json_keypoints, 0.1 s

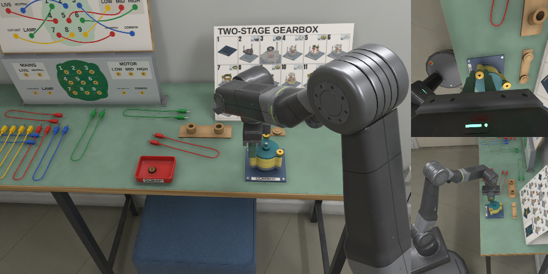R 555 81 90, 0 0 -100, 91 -41 0, 19. Base. Camera -88 352 861, 68 -15 -71, -29 -95 -8
{"arm": {"points": [555.2, 81.0, 210.2, 537.6, 89.3, 90.2, 572.8, 73.4, 90.2]}, "base": [0.0, 0.0, 0.000]}

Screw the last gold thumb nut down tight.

{"arm": {"points": [555.4, 81.0, 210.4, 533.7, 96.9, 90.4, 577.1, 65.6, 90.4]}, "base": [0.0, -0.1, 0.000]}
